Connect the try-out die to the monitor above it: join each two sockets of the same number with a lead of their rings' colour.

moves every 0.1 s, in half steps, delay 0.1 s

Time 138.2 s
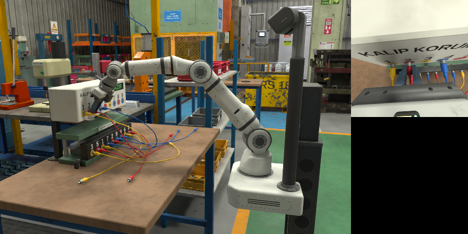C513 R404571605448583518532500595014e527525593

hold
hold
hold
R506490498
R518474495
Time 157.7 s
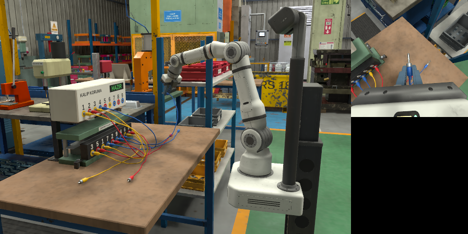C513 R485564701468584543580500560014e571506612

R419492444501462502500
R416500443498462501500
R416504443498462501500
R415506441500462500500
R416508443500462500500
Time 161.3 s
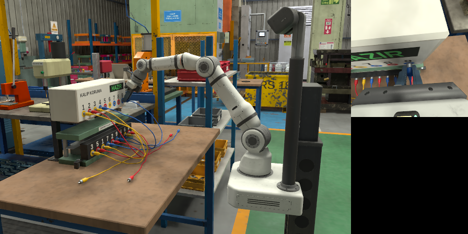C513 R430571681448584517532500595014e540522623

hold
hold
R497498502
R488500508
R484500508
R486500507
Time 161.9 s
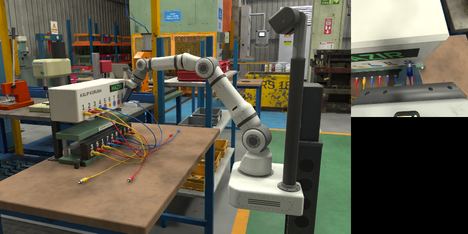C513 R430571681449585516532501595014e539523624

R494500506
R502500503
hold
R504500502
hold
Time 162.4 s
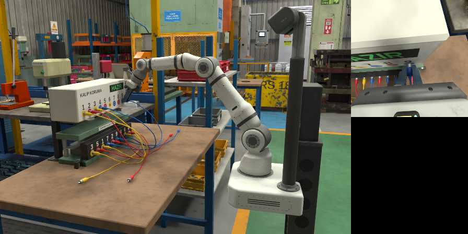C513 R430571681449584517532500595014e539522623

hold
R502500503501502502512
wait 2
R502500503500500500500
R502500499
hold
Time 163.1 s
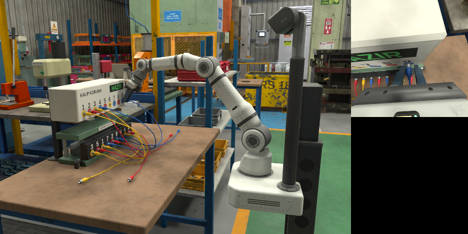C513 R430571681448584517532500595026e540522623

R508490497
R517474493
R530458484
R539450472500496500500
R535456445500488500500
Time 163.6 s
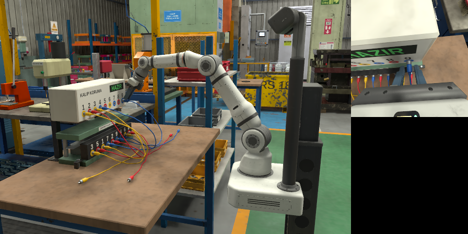C513 R432568680448584517532500595026e543519622

R524476414500478500500
R513492393500470500500
R510498385500468500500
R510500385500468500500
R511500384499468498500
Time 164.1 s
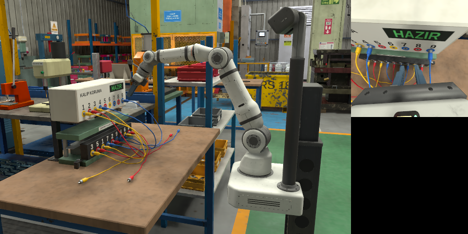C513 R439561657446584507512500599026e554511611

R510500385499468498500
R511498387500468500500
R513498386500468500500
R513500386499468498500
R513500386499468498500
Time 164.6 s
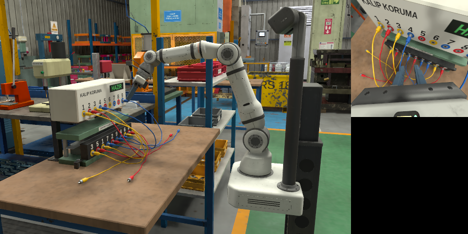C513 R442560626446584491483499598026e561507602

R511500387498468501500
R513498386498468501500
R513500386500468500500
R513502386499468498500
R514506387499468498500
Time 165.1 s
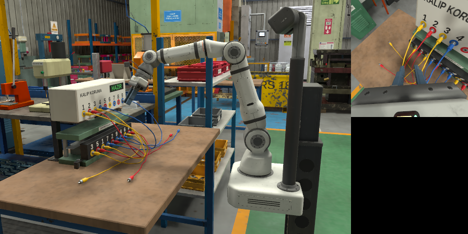C513 R445561595451584476455499589026e565505596

R513518390498466501500
R514534395498464501500
R513554405500462500500
R512570417500462500500
R509586431499464498500
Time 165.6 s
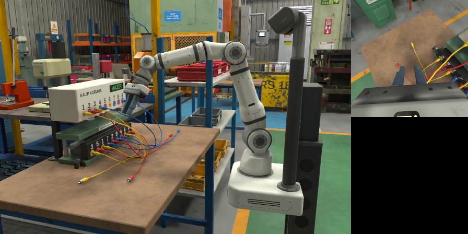C513 R449568566462584462429499570026e563506591

R509594446497466499500
R509602456498468501500
R508604458500468500500
R508600461500470500500
R507596464500472500500
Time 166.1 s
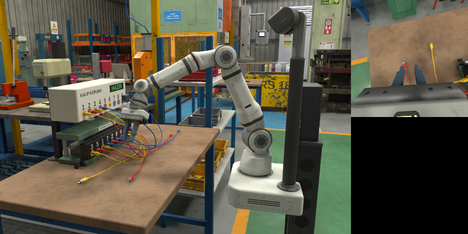C513 R451591553474584452412500547026e551510588

R509580470500476500500
R506556477500482500500
R504532488500490500500
R502514496
R502504499500498500500
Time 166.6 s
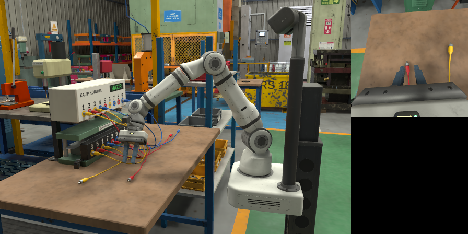C513 R452612544486584447403500526026e540516585

hold
hold
R502512496
R503526491
R506542487500498500500
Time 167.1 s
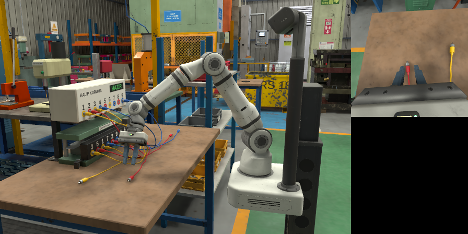C513 R453614544486584447403500525026e540517585

R507548486
R505546489
R501536494
R502528499
R503522501
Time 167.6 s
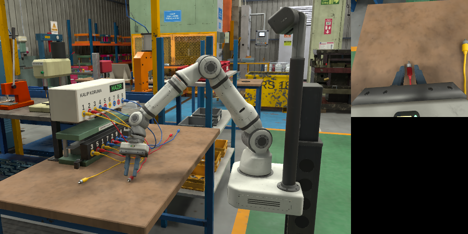C513 R454625541487584447403500524026e535520583

R501512502
R500504500
hold
R500502500500500500474
hold
hold
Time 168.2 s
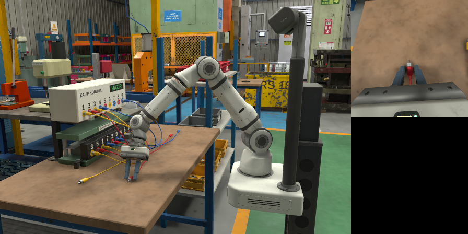C513 R454628541487584447403500524024e534521583

hold
hold
hold
R498484504
R498462508
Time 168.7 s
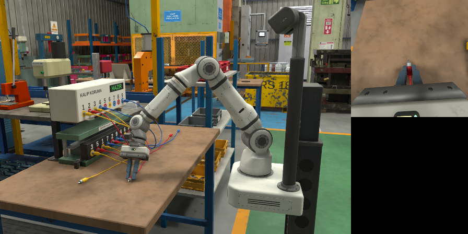C513 R454627541487584447403500524014e534521583

R506440520500504500500
R517428532500510500500
R534430547500518500500
R548438561500524500500
R557442570502528499500
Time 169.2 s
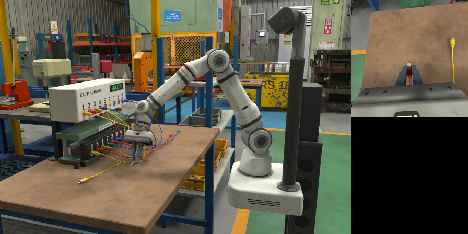C513 R457613548483584448405500531014e545513586

R557442570502528499500
R557444570500528500500
R558444572499530498500
R558444572501530497500
R557444570502530499500
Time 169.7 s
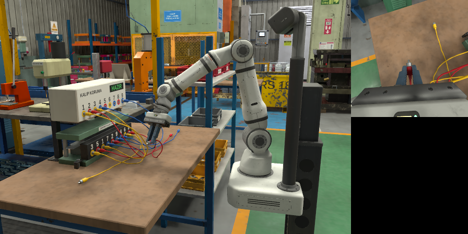C513 R474596569468583455418500558014e572503592

R555444571502530499500
R556444573500530500500
R551444576500530500500
R541444583502532499500
R524448590502534499500
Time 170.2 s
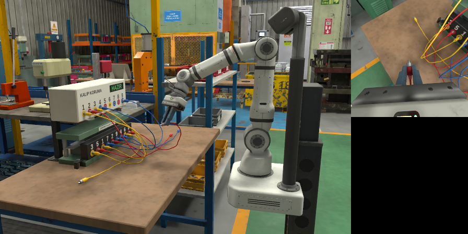C513 R488583586458583464436500576014e598501591

R506452595502536499500
R484460598502538499500
R464466597500538500500
R444476593500536500500
R433484591502534499500
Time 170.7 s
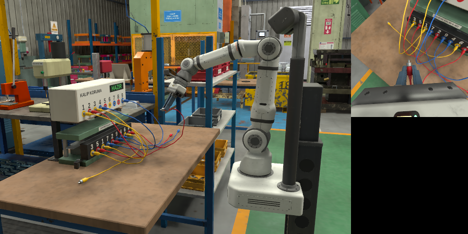C513 R487570613448584482467500595014e602501588

R425488586502532499500
R423490583501530502500
R422490581501530502500
R422490581501530502500
R422492581500530500500
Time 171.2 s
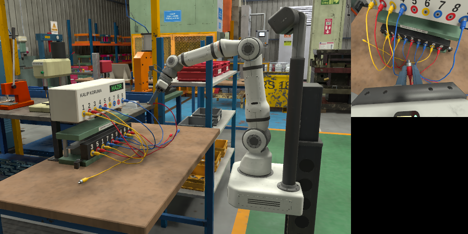C513 R467567636446584497496500600014e583502596

R424492580500530500500
R424492580501528502500
R425492579501528502500
R426496576501528502500
R430504568501526502500
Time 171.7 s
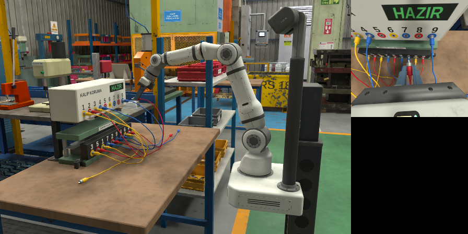C513 R447565658447584512522500597014e562507607

R441522549500516500500
R454534528500506500500
R464530514501502502500
R472516509
R486504504
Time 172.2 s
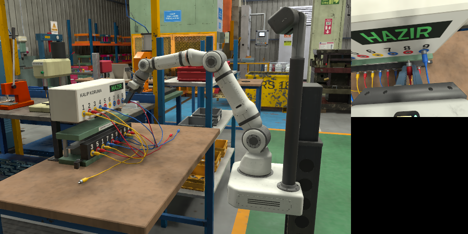C513 R433571668448584517532500595014e547515615

R494502502
hold
hold
hold
R492498503
R484498506
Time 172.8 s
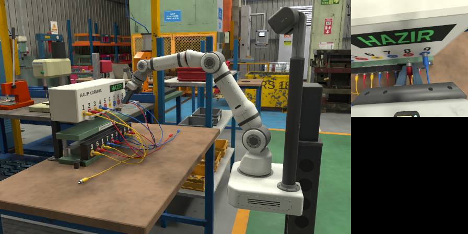C513 R432571668448584517532500595014e545517616

R480502506
R482500505
R483498504
R484498506
R480500506
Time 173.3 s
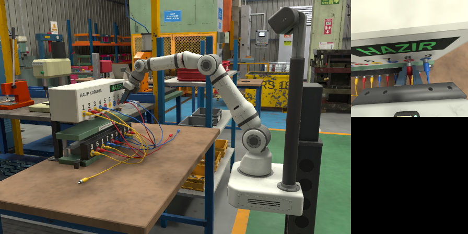C513 R428571669449584517532500595014e541520618

R477500506
R482502505
hold
R491502501
R497502499
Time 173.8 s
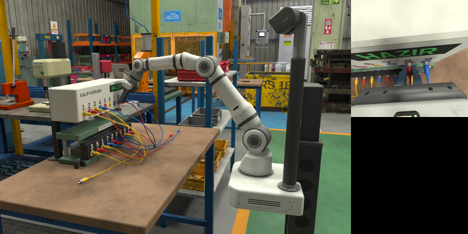C513 R426571670450585517532500595014e538521619

R502500499
R505500497
hold
hold
R505500497499500498512
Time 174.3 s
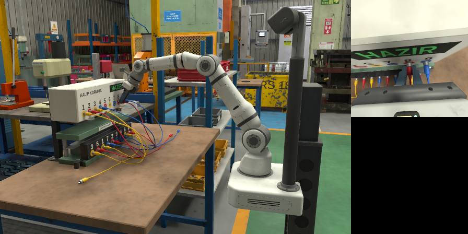C513 R426571670448583518532500595014e540520618

hold
hold
hold
R503498501
R512484497
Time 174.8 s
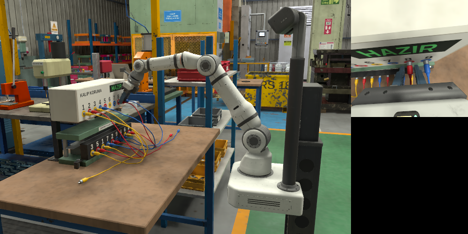C513 R427571669448584517532500595026e540520618

R524468493
R539454493500502500500
R550450503500506500500
R567466528500518500500
R580484555500528500500
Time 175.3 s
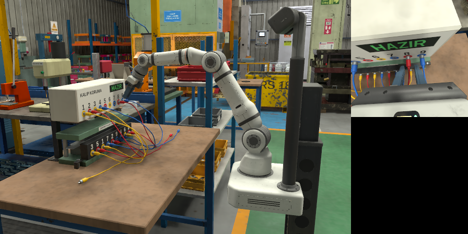C513 R435563669449584518534500594026e547515615

R586496570500534500500
R583498574502536499500
R582500572501538497500
R584500571499538498500
R584502571500536500500
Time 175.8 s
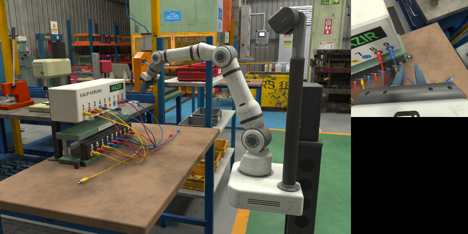C513 R456561686457584533561500579026e559510615

R584504571500536500500
R581514566502536499500
R574524561502536499500
R566536555500538500500
R559550549499538498500
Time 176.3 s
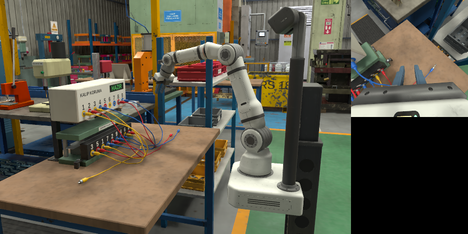C513 R478564704470584546584500555026e565508616

R553566544499536498500
R549574537502536499500
R544586533502538499500
R539594529500538500500
R535598527500536500500
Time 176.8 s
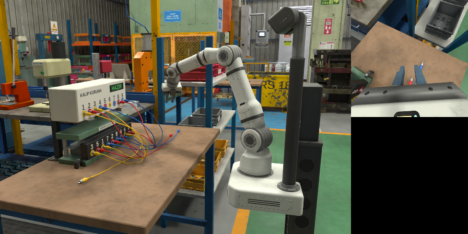C513 R493582715487584553597500523026e563510621

R536596524500536500500
R534592523500534500500
R532584522500532500500
R524564515500524500500
R516542509500516500500
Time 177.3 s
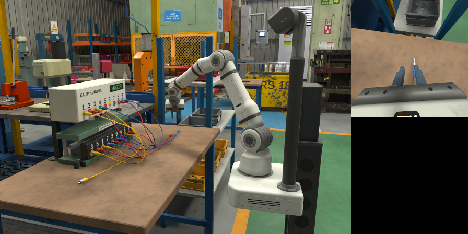C513 R502607722505584554600500491026e556516630

R508520504500508500500
R504506502
hold
hold
R500500500
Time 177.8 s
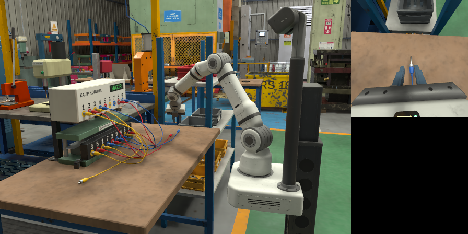C513 R504613724509584554599500483026e554518633

hold
R500502500
R501512502500502500500
R505528504
R506542506500504500500
R508550504500504500500
R505544504
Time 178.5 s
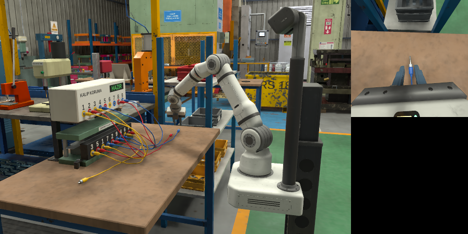C513 R505618724510584553598500482026e553520635

R504536502500502500500
R503528501
R500522500
R500512500
hold
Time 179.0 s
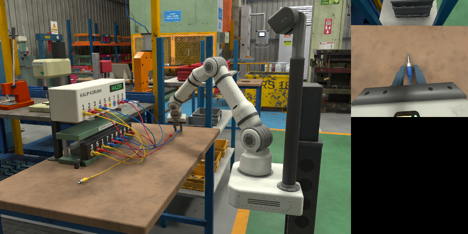C513 R505627725511584553598500480026e550523638

hold
R499504498500500500474
hold
hold
hold
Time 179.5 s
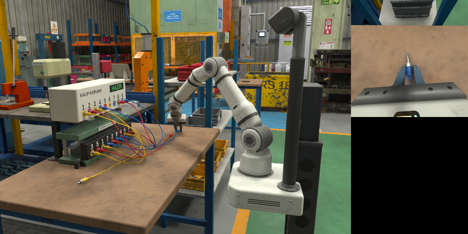C513 R506627725511584554598500480016e550523638

hold
hold
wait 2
R494484499
R494464494498498501500
R497440481500496500500
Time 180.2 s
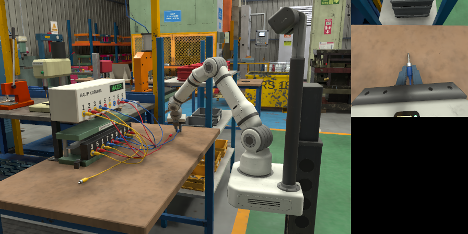C513 R505627725511584554598500480014e550523638

R500430464500492500500
R503432440500484500500
R510440421499476498500
R515442411500474500500
R514444409500474500500
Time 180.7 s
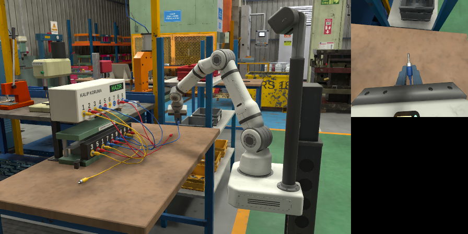C513 R506610712505584555600500492014e559513625

R514446409499474498500
R513446407497472499500
R514446409498472501500
R515446408498474501500
R513446407499474498500
